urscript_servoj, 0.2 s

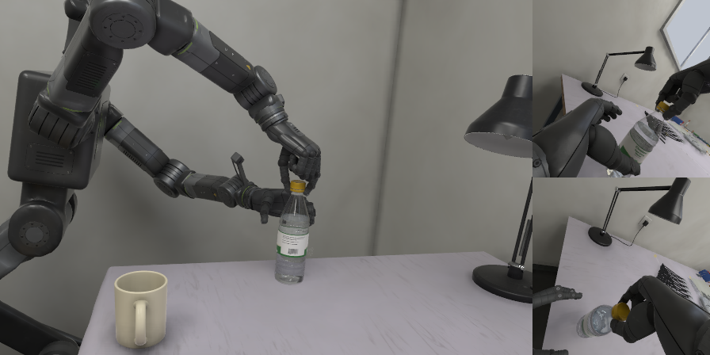R joints -20 134 23 110 82 -59 88, 523 -360 202, 0 0 -100, 82 -57 0, 13, tips 15 26 124, 15 63 125, 6 45 62, -10 42 56, -22 42 51. L joints 57 -3 -66 74 -164 11 -82, 527 -285 122, -9 -97 -21, -97 13 -21, 89, tips 15 5 125, 21 -99 125, 4 -99 126, -12 -100 122, -27 -97 106. Torso joints 191. Camera 223 -1197 407, 26 94 -21, 97 -25 6
servoj([-0.3571, 2.3445, 0.4057, 1.9248, 1.4333, -1.0219, 1.5376]) # right
rq_move(220) # right
set_thumb([0.015, 0.026, 0.124]) # right
set_index([0.015, 0.063, 0.125]) # right
set_middle([0.006, 0.045, 0.062]) # right
set_ring([-0.010, 0.042, 0.056]) # right
set_little([-0.022, 0.042, 0.051]) # right
servoj([0.9865, -0.0533, -1.1473, 1.2892, -2.8594, 0.1960, -1.4251]) # left
rq_move(18) # left
set_thumb([0.015, 0.005, 0.125]) # left
set_index([0.021, -0.099, 0.125]) # left
set_middle([0.004, -0.099, 0.126]) # left
set_ring([-0.012, -0.100, 0.122]) # left
set_little([-0.027, -0.097, 0.106]) # left
set_torso([0.191])

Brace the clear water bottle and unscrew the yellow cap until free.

servoj([-0.3564, 2.3504, 0.4087, 1.9174, 1.4478, -1.0287, 1.5239]) # right
rq_move(216) # right
set_thumb([0.015, 0.025, 0.124]) # right
set_index([0.015, 0.065, 0.125]) # right
set_ring([-0.010, 0.041, 0.056]) # right
set_little([-0.021, 0.042, 0.051]) # right
servoj([0.9876, -0.0539, -1.1477, 1.2880, -2.8587, 0.1959, -1.4248]) # left
rq_move(17) # left
set_thumb([0.015, 0.006, 0.125]) # left
set_index([0.021, -0.099, 0.126]) # left
set_ring([-0.013, -0.100, 0.122]) # left
